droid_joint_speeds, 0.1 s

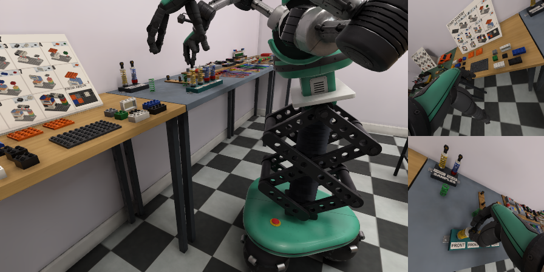R joints 140 20 -113 106 87 -90 117, 520 -47 936, 0 0 -100, 79 -61 0, 14, tips 15 31 125, 23 59 126, 6 60 126, -10 41 58, -22 42 52. L joints 120 114 -68 130 92 -89 27, 361 432 1021, -1 -1 -100, -98 -19 1, 96, tips 15 12 123, 21 -106 124, 4 -106 125, -13 -107 122, -28 -104 102. Torso joints 148. Base. Camera 139 951 1042, 29 -87 -41, -95 -30 -3

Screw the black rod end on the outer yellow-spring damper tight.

[-0.06, 0.82, 0.08, 0.57, -0.51, 1.06, -1.85, 0.74, -0.001, 0.012, 0.001, 0.000, 0.000, 0.000, 0.000, 0.000, 0.000, 0.000, 0.000, 0.000, -0.001, 0.020, 0.002, 0.00, 0.00, 0.00, 0.00, 0.00, 0.00, 0.00, 0.00, 0.000, 0.000, 0.000, 0.000, 0.000, 0.000, 0.000, 0.000, 0.000, 0.000, 0.000, 0.000, 0.000, 0.000, 0.000, 0.000, 0.000, 0.000, 0.00]
